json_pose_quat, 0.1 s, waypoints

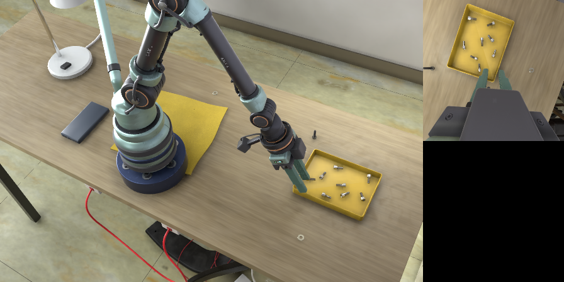R 327 -193 51, 32 -19 -93, -51 -86 0, 24. Camera 76 -762 980, 7 63 -78, 97 -24 -11
{"arm": {"position": [0.327, -0.193, 0.051], "rotation": [0.050, 0.946, -0.261, 0.185], "gripper": 0.024}}

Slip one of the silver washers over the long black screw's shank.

{"arm": {"position": [0.297, -0.264, 0.044], "rotation": [0.021, 0.933, -0.354, 0.055]}}
